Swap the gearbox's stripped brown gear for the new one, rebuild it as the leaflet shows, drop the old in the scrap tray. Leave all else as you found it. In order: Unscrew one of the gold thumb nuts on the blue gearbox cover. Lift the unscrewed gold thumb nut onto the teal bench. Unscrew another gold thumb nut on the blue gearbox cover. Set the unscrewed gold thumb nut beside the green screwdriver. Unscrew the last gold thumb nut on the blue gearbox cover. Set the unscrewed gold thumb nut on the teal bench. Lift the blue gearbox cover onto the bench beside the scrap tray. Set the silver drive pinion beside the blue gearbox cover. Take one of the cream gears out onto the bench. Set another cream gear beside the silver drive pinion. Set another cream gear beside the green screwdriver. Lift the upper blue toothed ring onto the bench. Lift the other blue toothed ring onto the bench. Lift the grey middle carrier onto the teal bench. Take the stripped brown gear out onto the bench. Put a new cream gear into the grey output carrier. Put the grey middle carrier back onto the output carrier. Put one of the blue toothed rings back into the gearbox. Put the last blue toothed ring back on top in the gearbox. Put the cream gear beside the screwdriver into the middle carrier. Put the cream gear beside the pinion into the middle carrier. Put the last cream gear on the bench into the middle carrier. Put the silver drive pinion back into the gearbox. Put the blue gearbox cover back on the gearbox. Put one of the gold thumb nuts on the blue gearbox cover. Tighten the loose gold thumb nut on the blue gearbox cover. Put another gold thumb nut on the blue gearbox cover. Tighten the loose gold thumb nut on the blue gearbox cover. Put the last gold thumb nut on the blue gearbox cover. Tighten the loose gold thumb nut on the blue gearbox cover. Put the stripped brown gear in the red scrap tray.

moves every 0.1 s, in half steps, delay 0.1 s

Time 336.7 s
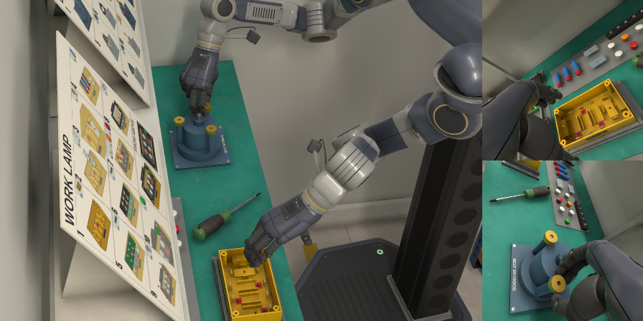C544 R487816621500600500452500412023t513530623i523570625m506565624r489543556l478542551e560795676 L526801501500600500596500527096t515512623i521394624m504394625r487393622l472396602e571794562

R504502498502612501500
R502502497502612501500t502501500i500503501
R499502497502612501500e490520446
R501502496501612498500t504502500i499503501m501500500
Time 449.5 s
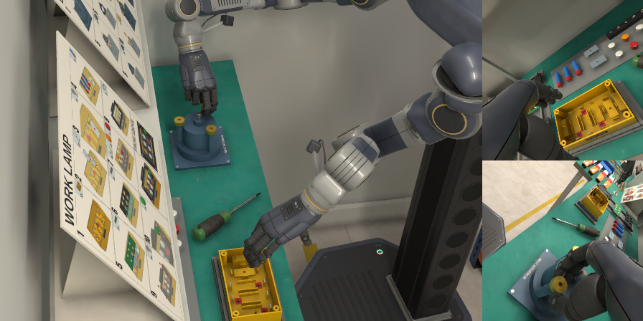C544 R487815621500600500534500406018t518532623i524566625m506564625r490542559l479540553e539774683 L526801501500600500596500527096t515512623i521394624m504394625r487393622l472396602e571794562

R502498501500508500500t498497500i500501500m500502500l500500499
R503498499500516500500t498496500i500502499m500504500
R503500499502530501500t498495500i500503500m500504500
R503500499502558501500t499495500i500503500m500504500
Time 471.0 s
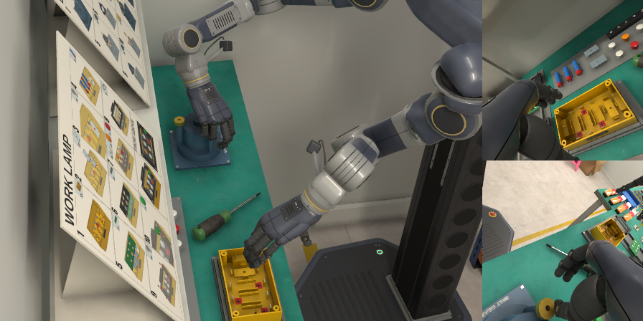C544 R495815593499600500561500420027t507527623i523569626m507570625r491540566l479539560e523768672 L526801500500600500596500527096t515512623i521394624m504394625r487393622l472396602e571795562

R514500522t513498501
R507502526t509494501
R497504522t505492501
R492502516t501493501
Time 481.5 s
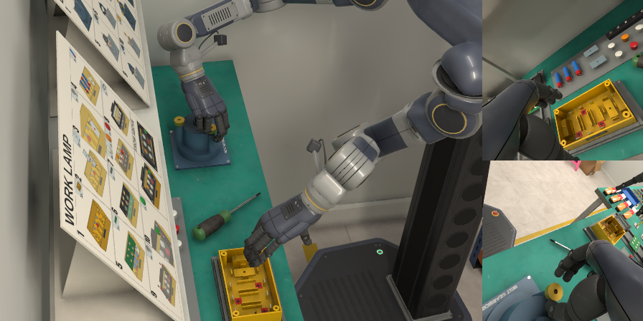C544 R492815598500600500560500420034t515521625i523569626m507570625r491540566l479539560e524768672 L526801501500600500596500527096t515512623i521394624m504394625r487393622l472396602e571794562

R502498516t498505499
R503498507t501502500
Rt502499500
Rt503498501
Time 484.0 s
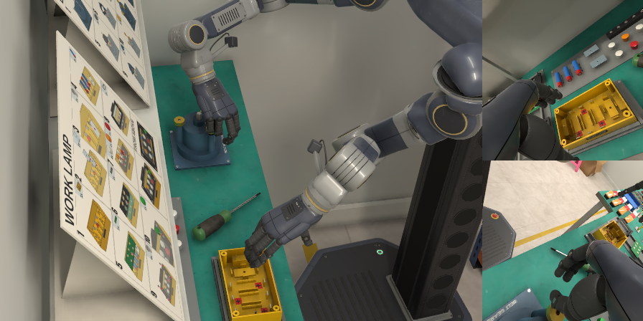C544 R498814596500600500560500420021t518533623i523569626m507570625r491540566l479539560e526769675 L527801500500600500596500527096t515512623i521394624m504394625r487393622l472396602e571794562

R488500511t498492502
R485498504t497493501
R484498499t496496501
R484498494t496499500
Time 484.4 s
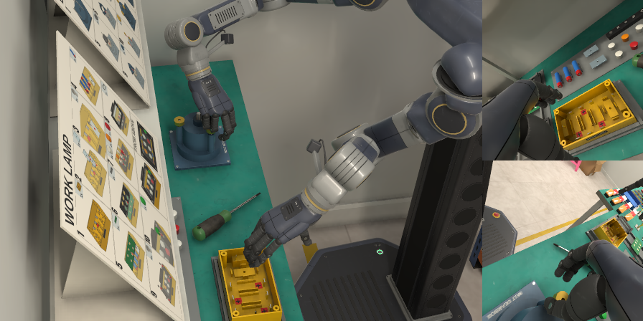C544 R495814599500600500560500420033t520522625i523569626m507570625r491540566l479539560e526768675 L526801501500600500596500527096t515512623i521394624m504394625r487393622l472396602e571794562

R488498489t495501500
R490498486t497503499
R495498482t497504499
R499498480t498505499
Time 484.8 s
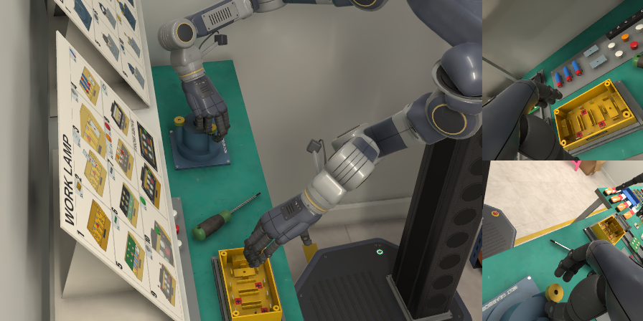C544 R492814597500600500560500420035t516519625i523569626m507570625r491540566l479539560e524768672 L526801501500600500596500527096t515512623i521394624m504394625r487393622l472396602e571794562

R505498482t499505499e491494492
R511498483t500506499
R518498488t502506499
R521498494
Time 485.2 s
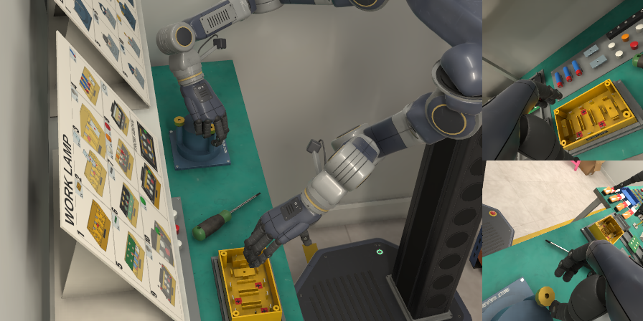C544 R492814594500600500560500420032t512522624i523569626m507570625r491540566l479539560e522767670 L526801501500600500596500527096t515512623i521394624m504394625r487393622l472396602e571794562

R522498500t505505500
R523500506t507505500
R523500513t509504500
R519500518t511501501
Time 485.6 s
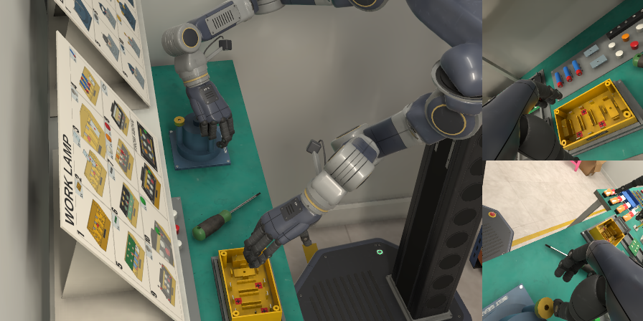C544 R495814592499600499560500420027t508527623i523569626m507570625r491540566l479539560e523768672 L526801500500600500596500527096t515512623i521394624m504394625r487393622l472396602e571794562

R510500521t508495502
R503502521t504493502
R497502519t501492501
R492500516t498493501
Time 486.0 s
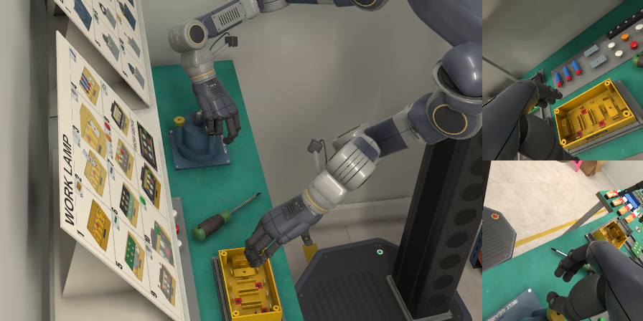C544 R498814596500600500560500420025t521529624i523569626m507570625r491540566l479539560e526769675 L527801501500600500596500527096t515512623i521394624m504394625r487393622l472396602e571794562

R489498509t497495500
R487498506t496497500
R486498500t495499500
R486500493t495500500
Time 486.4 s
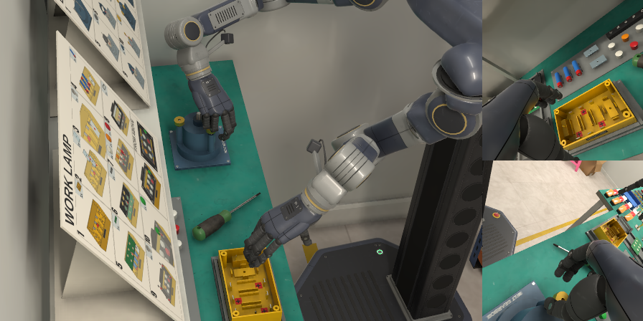C544 R496814599500600500560500420032t520522625i523569626m507570625r491540566l479539560e526769675 L526801501500600500596500527096t515512623i521394624m504394625r487393622l472396602e571794562

R486500488t496502500e484490487
R490498486t497503499
R495498482t498504499
R501498481t499505499
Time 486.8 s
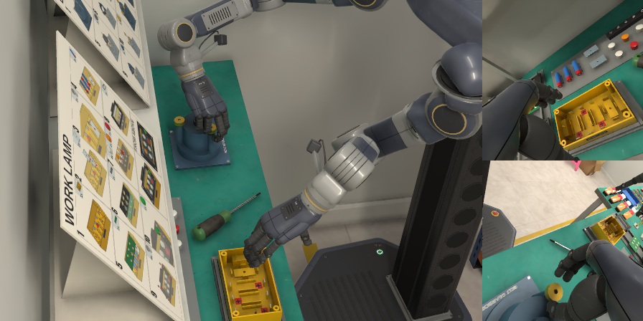C544 R492814597500600500560500420034t514520625i523569626m507570625r491540566l479539560e523767673 L526801501500600500596500527096t515512623i521394624m504394625r487393622l472396602e571794562

R507498483t501505500
R510498485t502504500
R515500488t503504500
R521500494t504503500
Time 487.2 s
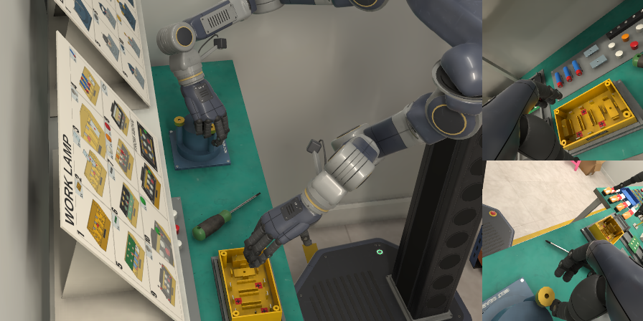C544 R492814594500600500560500420030t512524624i523569626m507570625r491540566l479539560e522767670 L526801500500600500596500527096t515512623i521394624m504394625r487393622l472396602e571794562

R527500496
R529500496t505501500
R528500504t506499500
R521498516t504498500
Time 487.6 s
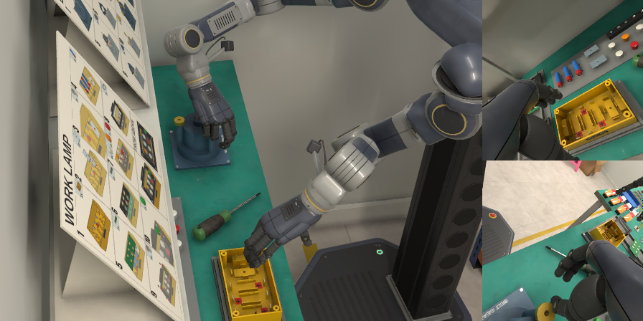C544 R497814592500600500560500420026t514528624i523569626m507570625r491540566l479539560e524769671 L526801500500600500596500527096t515512623i521394624m504394625r487393622l472396602e571794562

R513498523t500497500e513496521
R507500529
R497500529t498498500
R487498527
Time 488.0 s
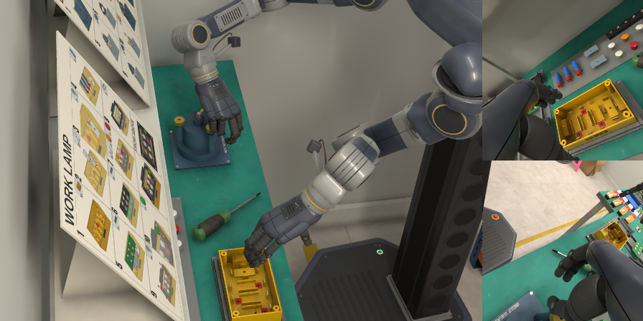C544 R500814597500600500560500420029t517525624i523569626m507570625r491540566l479539560e527769676 L526801501500600500596500527096t515512623i521394624m504394625r487393622l472396602e571794562

R478498519
R473498511
R476498501
R477498492
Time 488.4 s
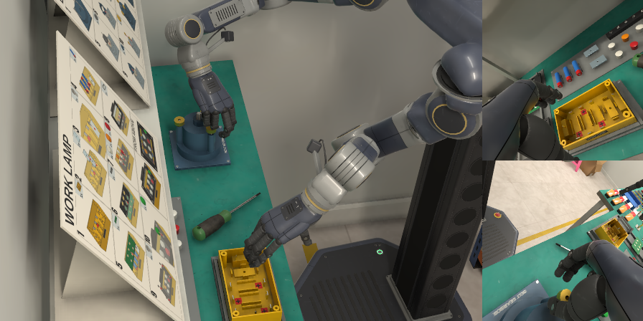C544 R495814601500600500560500420030t515524624i523569626m507570625r491540566l479539560e527768676 L526801501500600500596500527096t515512623i521394624m504394625r487393622l472396602e571794562

R485498490500520500500
R496500495500542500500e523508523
R503500499500554500500
R504498501502556501500
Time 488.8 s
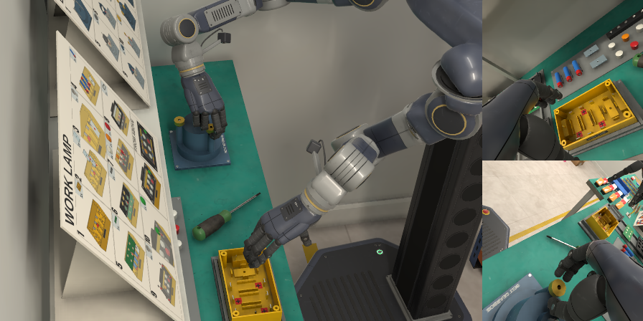C544 R491814600500600500547500412030t515524624i523569626m507570625r491540566l479539560e527769677 L526801500500600500596500527096t515512623i521394624m504394625r487393622l472396602e571794562

R503498499499538502500
R503498499499516502500
hold
hold
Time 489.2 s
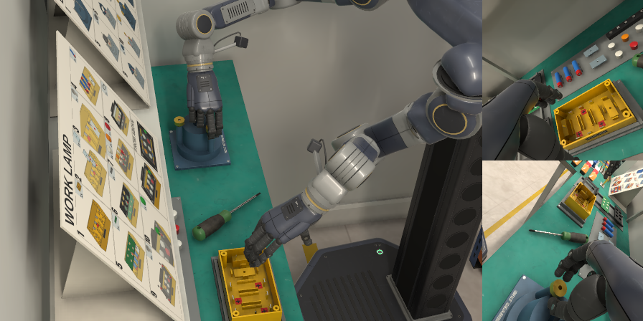C544 R491814600500600500521500402030t515524624i523569626m507570625r491540566l479539560e534771681 L526801501500600500596500527096t515512623i521394624m504394625r487393622l472396602e571794562

R501498498500498500500t500502500i500496499m500498500
R501498498500494500500t500504500i500494499m500496500
R503498499500484500500i500495500
R503500499500468500500t499504500i500497500m500496500
